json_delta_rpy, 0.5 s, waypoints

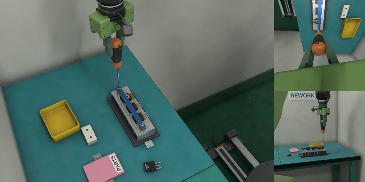R 795 -59 222, 1 -1 -100, 58 81 0, 31. Base. Camera 625 533 769, 12 -64 -76, -99 -17 -1

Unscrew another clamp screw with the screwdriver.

{"arm": {"position": {"x": -0.9, "y": 3.2, "z": -2.9}, "rotation": {"roll": 0.2, "pitch": 0.5, "yaw": 46.4}, "grip": 0.00}, "base": {"forward": -0.2, "left": 0.3, "turn_left": 0.0}}
